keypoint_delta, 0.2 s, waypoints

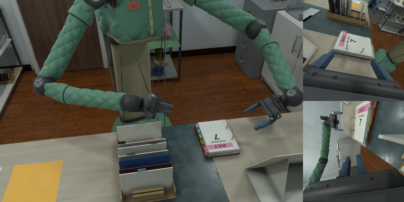R 61 850 1017, 90 38 22, -29 90 -33, 18. L 454 885 964, -84 54 -10, -12 0 99, 110. Base. Camera 1012, -2 62 79, 100 3 0

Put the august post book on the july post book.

R483465486488523519483526506 L500500500 B500500500
